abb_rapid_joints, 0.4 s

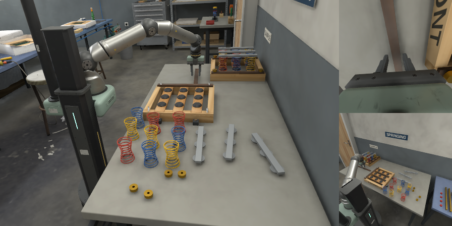R joints 57 65 17 53 -17 64 -41, 486 -532 32, -1 0 -100, -2 -100 0, 40. Torso joints 490. Base. Camera -1129 -677 628, 86 18 -48, 18 -98 -6
MoveAbsJ [57.1,65.5,16.5,53.2,-16.8,63.7,-41.3], vmax, fine, tool0;
g_MoveTo 40.1;
Set_torso [490.0];
Set_base [0.0,0.0,0.0];

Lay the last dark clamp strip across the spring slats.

MoveAbsJ [56.7,67.0,17.1,51.0,-17.5,64.3,-44.7], vmax, fine, tool0;
